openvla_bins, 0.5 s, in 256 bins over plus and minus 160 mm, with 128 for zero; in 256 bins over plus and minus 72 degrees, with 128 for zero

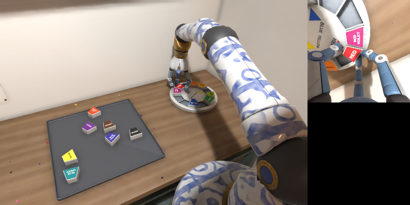R 111 -89 991, -5 78 62, -78 -42 47, 39, tips 0 -55 148, 12 8 149, -12 7 148. Base. Camera 1385, 3 -78 -63

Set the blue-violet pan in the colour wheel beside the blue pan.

128 128 128 128 128 128 71 128 132 128 128 126 127 128 128 127 128 128 128
